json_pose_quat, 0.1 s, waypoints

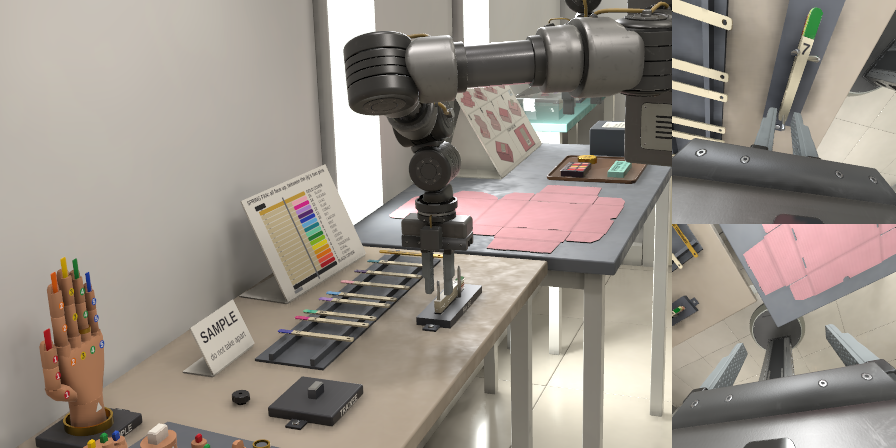R 356 -150 296, 0 0 -100, 0 -100 0, 110. L 395 315 59, 0 0 -100, -96 -28 0, 21. Camera -532 1737 665, 60 -75 -28, -79 -61 -6
{"right": {"position": [0.356, -0.150, 0.296], "rotation": [0.001, -1.000, 0.000, 0.000], "gripper": 0.110}, "left": {"position": [0.395, 0.315, 0.059], "rotation": [0.000, 0.801, -0.599, -0.001], "gripper": 0.021}}

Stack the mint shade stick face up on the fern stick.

{"right": {"position": [0.356, -0.151, 0.296]}, "left": {"position": [0.394, 0.315, 0.076], "rotation": [0.001, 0.834, -0.552, -0.002]}}
